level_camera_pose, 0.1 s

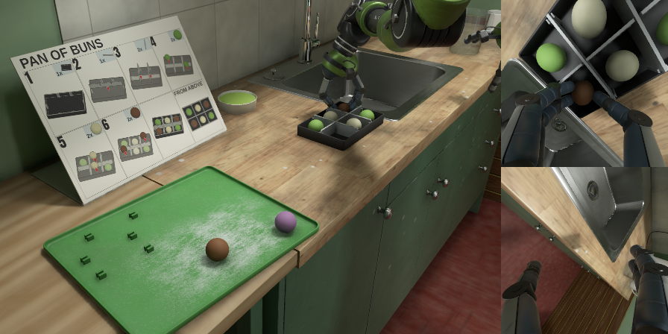R 607 412 1252, -17 77 62, -20 -64 74, 126, tips 0 -75 146, 12 74 147, -12 74 147. L 238 506 1191, 15 99 1, -99 15 -8, 26, tips 0 20 144, 12 -23 146, -12 -23 147. Base. Camera 540, 0 50 87, 100 1 0
R652603563483577562480436574126t500500500i500500500m500500500 L559627548515599501401515492026t500500500i500500500m500500500 B500500500

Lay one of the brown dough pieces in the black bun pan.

L559627547515599501401515492030t500504501i500499500m500499500
